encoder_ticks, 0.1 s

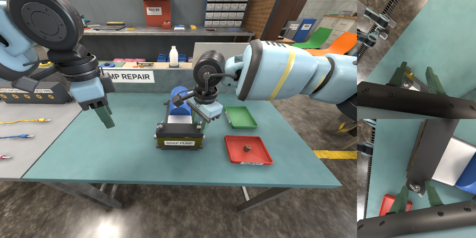R joints 134 23 -97 96 -79 87 -51, 513 -76 109, -1 0 -100, 85 53 -1, 39. L joints 144 45 -91 111 110 -98 6, 457 197 206, -1 1 -100, 88 48 0, 45. Torso joints 334. Base. Head 0 45. Camera 219 0 437, 71 0 -71, 0 -100 0
3577,2315,939,3136,1154,3034,1472,39,3682,2555,1017,3307,3298,927,2119,45,334,0,0,2048,2049,2559

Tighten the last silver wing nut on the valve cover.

3578,2314,939,3136,1154,3034,1476,45,3683,2555,1017,3307,3298,927,2119,45,334,0,0,2048,2049,2559
